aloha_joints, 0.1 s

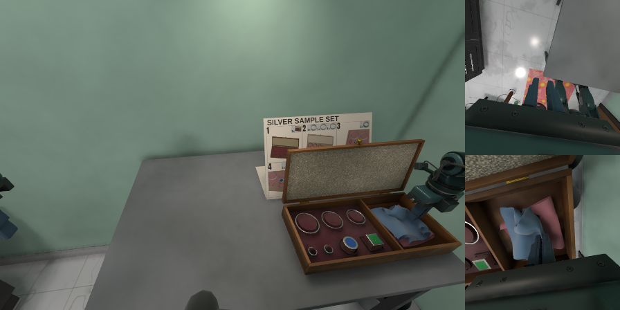R joints 74 78 -97 63 -83 68 -16, 395 -623 60, 0 -1 -100, 1 -100 1, 2. L joints 110 82 -94 123 -78 102 -137, 339 349 282, -1 0 -100, 1 -100 0, 16. Torso joints 429. Base. Head -8 37. Camera 115 -12 571, 79 -11 -60, -13 -99 0
[1.915, 1.423, -1.635, 2.147, -1.369, 1.782, -2.391, 0.15, 1.289, 1.353, -1.695, 1.103, -1.446, 1.191, -0.284, 0.02, 0.429, 0.000, 0.000, 0.000, -0.133, 0.650]

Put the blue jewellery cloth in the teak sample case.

[1.916, 1.423, -1.635, 2.147, -1.369, 1.782, -2.391, 0.15, 1.244, 1.312, -1.697, 1.004, -1.404, 1.156, -0.351, 0.00, 0.429, 0.000, 0.000, 0.000, -0.133, 0.650]
